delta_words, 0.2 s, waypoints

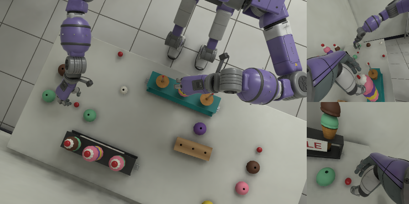R -356 1445 213, 11 99 -13, -79 0 -61, 36, tips 15 21 124, 24 72 125, 6 72 125, -10 40 66. L 126 1206 236, -2 98 17, 99 0 15, 42, tips 15 -18 125, 24 -75 125, 6 -75 125, -10 -40 66. Base. Camera 2256, 0 99 13, 100 0 0

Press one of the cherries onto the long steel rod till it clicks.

R left 10 down 2 near 4 open 1t500500500i500500500m500499500r500500500 L right 11 up 26 near 12 tipaway 1 ccw 3 open 6t500504500i499495500m500494500r500500499 B500500500
